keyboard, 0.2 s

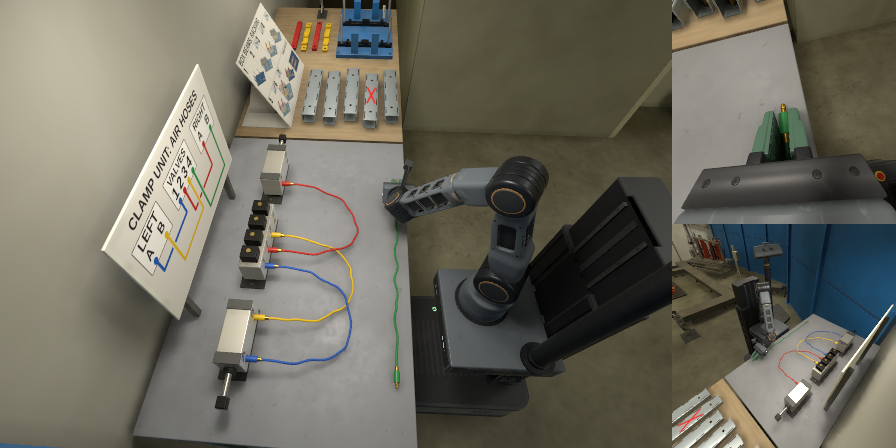R 187 902 771, 8 50 86, 100 0 -10, 13. Base. Camera 924, -1 82 57, 100 2 0

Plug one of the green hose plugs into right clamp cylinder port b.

> a5 r16 w2 q2 j2 x13
